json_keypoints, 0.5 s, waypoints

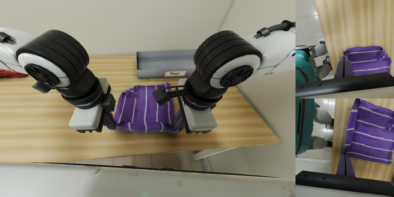R 292 -94 94, 5 1 -100, 99 9 5, 2. L 282 140 94, 4 0 -100, 100 9 4, 3. Base. Head 3 53. Camera 144 4 435, 60 3 -80, 5 -100 0
{"right": {"points": [286.1, -95.3, 214.3, 280.7, -95.5, 94.0, 302.5, -93.4, 95.0]}, "left": {"points": [276.6, 139.9, 214.3, 293.0, 141.2, 94.9, 270.6, 139.2, 93.9]}, "base": [0.0, 0.0, 0.000], "head": [0.052, 0.921]}

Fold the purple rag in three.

{"right": {"points": [340.6, -91.5, 213.3, 325.3, -93.0, 93.9, 345.2, -91.1, 93.0]}, "left": {"points": [330.6, 143.9, 213.8, 335.2, 144.3, 93.4, 315.3, 142.5, 94.3]}, "head": [0.053, 0.919]}
